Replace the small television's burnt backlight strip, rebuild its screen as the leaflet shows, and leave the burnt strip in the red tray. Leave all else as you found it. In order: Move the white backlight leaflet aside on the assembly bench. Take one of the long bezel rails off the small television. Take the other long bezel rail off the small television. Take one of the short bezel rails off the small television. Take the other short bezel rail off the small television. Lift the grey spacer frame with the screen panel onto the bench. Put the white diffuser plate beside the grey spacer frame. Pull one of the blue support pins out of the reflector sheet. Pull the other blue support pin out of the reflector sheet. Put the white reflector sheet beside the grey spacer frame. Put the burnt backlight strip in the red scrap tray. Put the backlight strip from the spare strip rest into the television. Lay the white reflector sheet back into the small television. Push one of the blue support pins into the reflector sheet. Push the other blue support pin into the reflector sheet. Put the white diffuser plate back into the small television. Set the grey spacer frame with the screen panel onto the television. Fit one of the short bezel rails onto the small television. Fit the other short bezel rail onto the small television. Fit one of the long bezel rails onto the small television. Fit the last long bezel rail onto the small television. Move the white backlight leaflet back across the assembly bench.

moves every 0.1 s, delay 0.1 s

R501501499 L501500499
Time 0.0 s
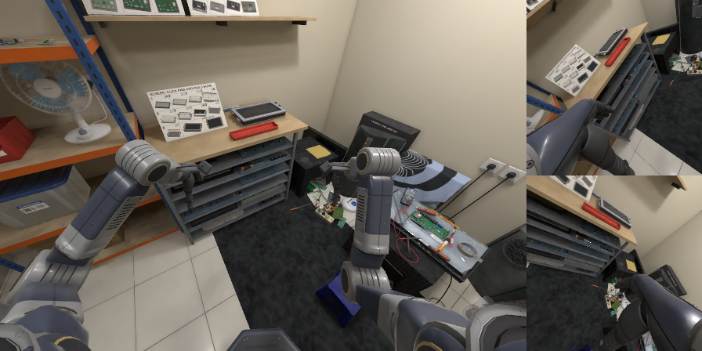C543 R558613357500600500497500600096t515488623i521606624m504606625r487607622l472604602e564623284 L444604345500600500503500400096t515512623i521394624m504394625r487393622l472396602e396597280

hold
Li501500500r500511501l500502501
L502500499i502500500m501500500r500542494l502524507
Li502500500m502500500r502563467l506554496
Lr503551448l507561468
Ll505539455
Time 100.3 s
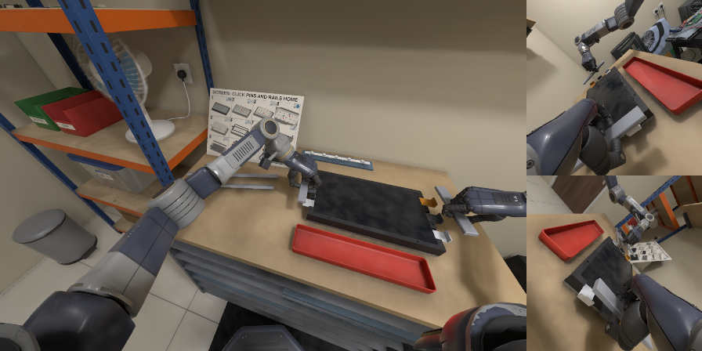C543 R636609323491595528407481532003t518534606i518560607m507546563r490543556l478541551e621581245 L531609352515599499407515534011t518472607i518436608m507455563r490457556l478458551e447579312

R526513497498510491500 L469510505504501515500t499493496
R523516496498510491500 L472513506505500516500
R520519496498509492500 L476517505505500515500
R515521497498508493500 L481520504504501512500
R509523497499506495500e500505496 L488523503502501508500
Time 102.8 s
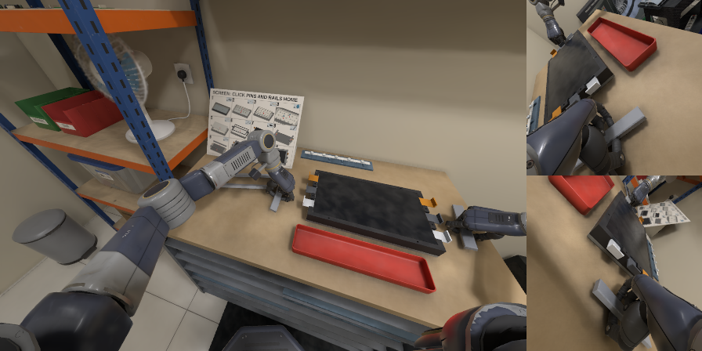C543 R654628321515596523415501553005t517533606i518561606m507546563r490543556l478541551e620586242 L511627357481598509409479535013t517473607i518435608m507455563r490457556l478458551e443580312

Rt500493500i499507500m500499502r500499502l500499501 Lt499506501i499494500m500500502r500501502l500501501
Rt498485501i498515501m500499505r500497503 Lt499505499i499493499m500501506
Rt497485501i498517501m500500506r500498506l501498505 Lt500501498i499493499r500501505l501502505
Rt498487500i498515501m500500506r500499504l501499504 Lt500499499i499495500m500500506r500501504l501501504
Rt500492499i499510501m500500505r500500503 Lm500500506r500501507l501502504
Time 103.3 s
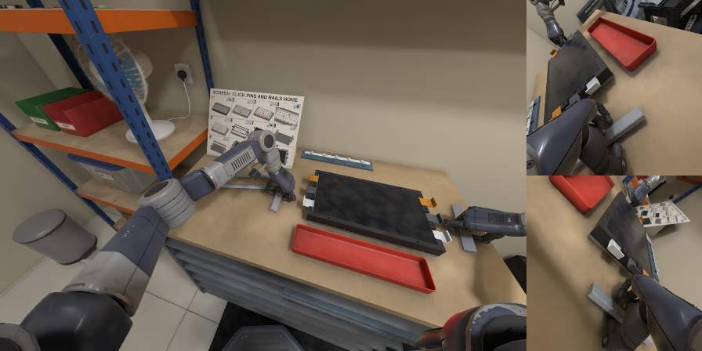C543 R654628321515596523415501553027t515518606i516576606m507545568r490540560l478539554e620586242 L511627357481598509409479535022t517479606i517427607m507456568r490459559l478460554e443580312

Rt501496499m499499505r500500505l501500505 Ll501501503
R500502499t501501500i500497501 Li500499501r500501504
R501502499t501506499i501492500m500499500r500500501l500500501 Li500500501l500500502
Rt501509498i501488499m500500497r500500497l500500497
Rt501508499l501500497 Li500500501l500500501
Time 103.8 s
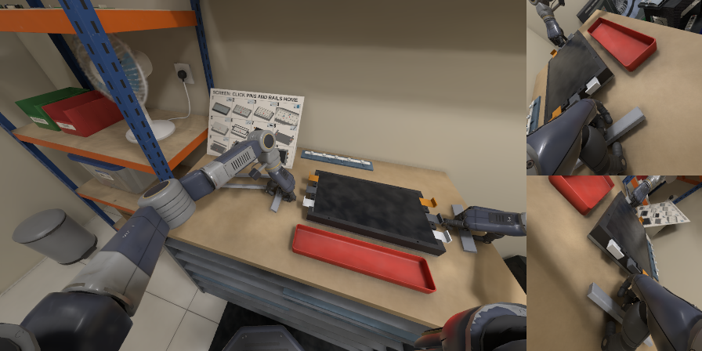C543 R654628321515596523415501553027t516518606i516577606m506544573r490540565l479539558e620585242 L511627357481598509409479535021t517478607i517427607m507456574r490460566l479461558e443580312

R500501498t501498500i500501501m500500502r500500502l500500502 Li500500501l500500501
R500500498t500495501i499504503r500500502l500500502
Ri499505503r500500502 Li499500501
R500500499i499505502r500500501l500500501
Ri499505502 Li500501501
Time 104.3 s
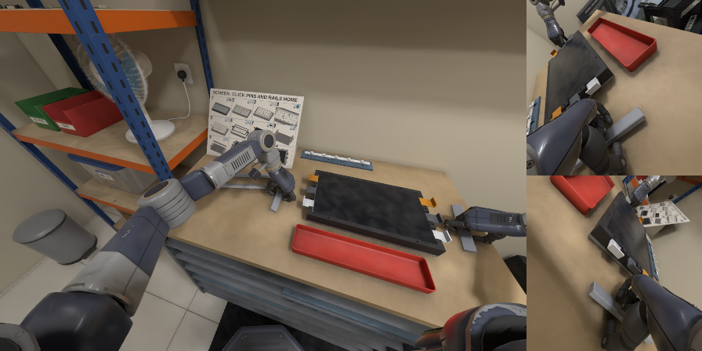C543 R654628320515596523415501553025t516518606i517574607m506544574r490540565l479539559e620585242 L511627357481598509409479535021t517478607i517428608m507456574r490460566l479461559e443580312

R499500500 L499500500i500501500
R499497500 L499498500
R499491500 L499491499
R498480499i500499500 L500481498
R498471498i500498499 L500472498
